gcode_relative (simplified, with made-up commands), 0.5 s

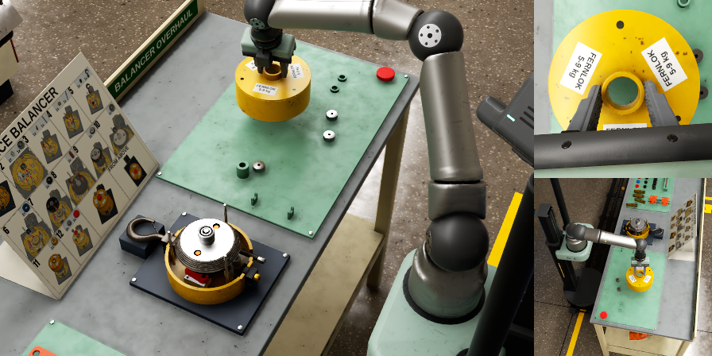R 559 -298 1087, 5 -31 -95, -99 -15 0, 46. Camera -28 951 2236, 29 -60 -74, -91 -42 -1

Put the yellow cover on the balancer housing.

G91 G1 X-17.2 Y108.6 Z28.0 A0.1 B0.0 C-1.7 S35.6
